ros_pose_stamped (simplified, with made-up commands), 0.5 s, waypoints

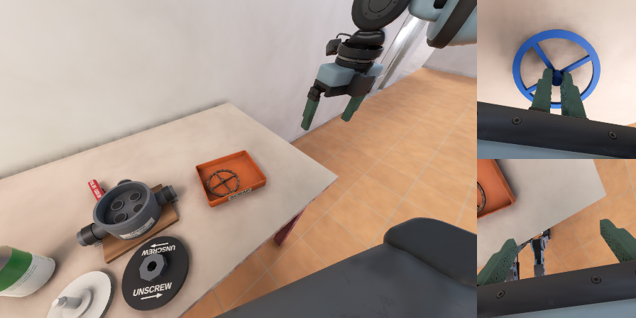R 469 -337 250, 0 0 -100, 0 -100 0, 110. L 352 600 44, 0 0 -100, -92 40 0, 13. Base. Camera 213 -25 463, 66 -22 -72, -31 -95 0
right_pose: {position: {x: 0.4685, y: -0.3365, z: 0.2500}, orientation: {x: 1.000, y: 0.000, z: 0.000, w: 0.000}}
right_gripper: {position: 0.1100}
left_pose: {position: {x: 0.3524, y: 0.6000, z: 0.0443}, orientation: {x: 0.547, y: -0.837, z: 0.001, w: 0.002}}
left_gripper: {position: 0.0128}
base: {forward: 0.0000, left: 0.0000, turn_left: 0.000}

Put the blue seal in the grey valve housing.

right_pose: {position: {x: 0.4686, y: -0.3365, z: 0.2499}, orientation: {x: 1.000, y: 0.000, z: 0.000, w: 0.000}}
left_pose: {position: {x: 0.3690, y: 0.5522, z: 0.1401}, orientation: {x: 0.547, y: -0.837, z: 0.001, w: 0.003}}
left_gripper: {position: 0.0000}
